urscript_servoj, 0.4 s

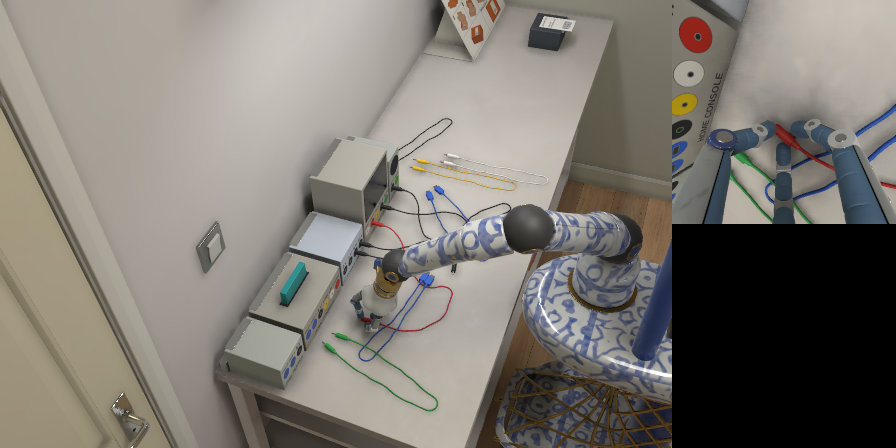R joints -60 51 -42 97 -138 -29 2, 566 251 837, 34 -1 -94, -94 3 -34, 20, tips 0 -19 147, 16 8 146, -15 8 146. Torso joints 513. Base. Camera 68 1230 2287, 35 -61 -71, -90 -43 -8
servoj([-1.0505, 0.8858, -0.7249, 1.6942, -2.4110, -0.5142, 0.0419])
rq_move(219)
set_thumb([0.000, -0.019, 0.147])
set_index([0.016, 0.008, 0.146])
set_middle([-0.015, 0.008, 0.146])
set_torso([0.513])
set_base([0.000, 0.000, 0.0000])

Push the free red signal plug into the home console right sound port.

servoj([-1.0491, 0.8926, -0.7232, 1.6929, -2.4081, -0.5023, 0.0405])
rq_move(232)
set_thumb([0.000, -0.013, 0.147])
set_index([0.012, 0.007, 0.147])
set_middle([-0.012, 0.007, 0.147])
set_base([0.000, 0.000, 0.0001])
